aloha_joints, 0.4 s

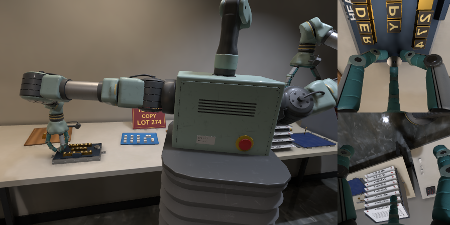R joints 145 69 -106 111 -123 155 102, 326 -383 412, 0 0 -100, 51 86 0, 142, tips 0 -82 147, 71 41 147, -71 41 147. L joints 75 98 -100 80 -105 78 -172, 250 697 43, 0 0 -100, -65 -76 1, 26, tips 0 21 146, 18 -10 146, -18 -10 146. Torso joints 415. Base. Camera -565 120 519, 96 6 -29, 8 -99 6
[1.305, 1.708, -1.740, 1.392, -1.835, 1.365, -3.011, 0.18, 0.000, 0.021, 0.146, 0.018, -0.010, 0.146, -0.018, -0.010, 0.146, 2.529, 1.198, -1.847, 1.941, -2.150, 2.699, 1.779, 1.00, 0.000, -0.082, 0.147, 0.071, 0.041, 0.147, -0.071, 0.041, 0.147, 0.415, 0.000, 0.000, 0.000]

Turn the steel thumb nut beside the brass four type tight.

[1.299, 1.723, -1.728, 1.414, -1.839, 1.358, -2.386, 0.20, 0.000, 0.022, 0.146, 0.019, -0.011, 0.146, -0.019, -0.011, 0.146, 2.529, 1.198, -1.847, 1.941, -2.150, 2.699, 1.779, 1.00, 0.000, -0.082, 0.147, 0.071, 0.041, 0.147, -0.071, 0.041, 0.147, 0.415, 0.000, 0.000, 0.000]
